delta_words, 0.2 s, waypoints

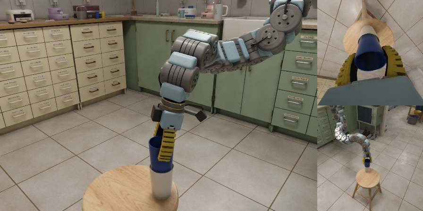R 1 386 585, -23 97 -5, 19 -1 -98, 65. Camera 986, 0 39 92, 100 1 0

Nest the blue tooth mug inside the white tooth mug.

R right 1 down 4 near 1 tipaway 0 close 9
